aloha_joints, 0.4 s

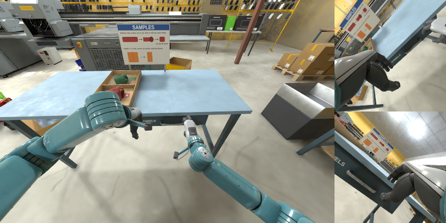R joints 30 23 -50 109 -42 -56 69, 583 -99 812, 69 2 -72, 72 2 69, 47, tips 15 16 124, 21 78 126, 4 78 125. L joints 68 30 -53 131 36 -114 68, 473 118 922, 0 0 -100, -100 -2 0, 45, tips 15 -16 124, 21 -77 125, 4 -77 125. Torso joints 218. Base. Head 0 42. Camera 190 0 1278, 74 0 -67, 0 -100 0
[1.183, 0.515, -0.927, 2.278, 0.621, -1.993, 1.192, 0.47, 0.015, -0.016, 0.124, 0.021, -0.077, 0.125, 0.004, -0.077, 0.125, 0.517, 0.396, -0.869, 1.900, -0.730, -0.976, 1.210, 0.49, 0.015, 0.016, 0.124, 0.021, 0.078, 0.126, 0.004, 0.078, 0.125, 0.218, 0.000, 0.000, 0.000, -0.001, 0.735]

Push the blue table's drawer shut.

[1.185, 0.514, -0.927, 2.279, 0.621, -1.996, 1.193, 0.47, 0.015, -0.016, 0.124, 0.022, -0.077, 0.125, 0.004, -0.077, 0.125, 0.537, 0.570, -0.793, 2.178, -0.363, -1.187, 1.025, 0.49, 0.015, 0.016, 0.124, 0.021, 0.078, 0.125, 0.004, 0.078, 0.125, 0.218, 0.000, 0.000, 0.000, 0.001, 0.733]
